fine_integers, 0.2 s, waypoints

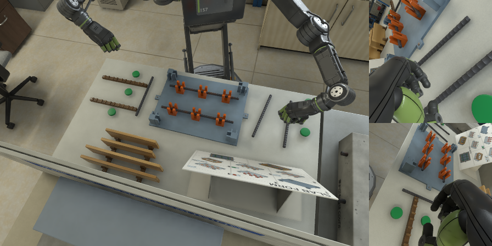R 228 -473 191, 0 1 -100, 55 84 1, 12, tips 18 28 106, 17 66 108, 7 43 74, -10 40 66, -22 39 59. L 605 247 32, 25 -11 -96, 39 92 0, 13, tips 17 -27 107, 18 -66 108, 7 -43 74, -10 -40 66, -22 -39 60. Base. Camera 995 -144 916, -45 -5 -89, 8 99 -9
22789,-47309,19082,-8970,-30090,-134,1164,1762,2795,10630,1740,6600,10774,660,4318,7369,-969,4038,6573,-2157,3874,5903,60540,24664,3203,5735,28075,-850,1268,1711,-2711,10659,1751,-6641,10798,655,-4316,7445,-962,-4035,6584,-2164,-3897,5956,0,0,0

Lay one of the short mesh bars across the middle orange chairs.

22785,-47304,19085,-8970,-30091,-139,1192,1764,2702,10692,1762,6627,10759,660,4342,7340,-971,4049,6528,-2139,3876,5912,60391,24717,1387,5740,28028,-753,1044,1711,-2961,10559,1751,-6391,10698,656,-4323,7372,-964,-4049,6587,-2130,-3943,5925,5,4,0
